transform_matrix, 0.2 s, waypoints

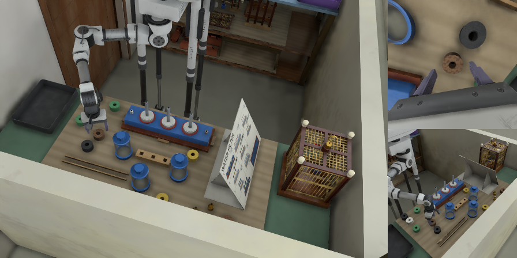R 716 -150 73, 0 1 -100, 50 -86 -1, 78. Base. Camera 1562 504 1446, -59 -12 -80, -29 96 7
matrix: 0.863 0.505 0.003 0.716 0.505 -0.863 0.012 -0.150 0.009 -0.009 -1.000 0.073; gripper: 0.078
base: 0.000 0.000 0.000

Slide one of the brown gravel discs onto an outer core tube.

matrix: 0.863 0.505 0.004 0.715 0.505 -0.863 0.012 -0.150 0.009 -0.008 -1.000 0.067
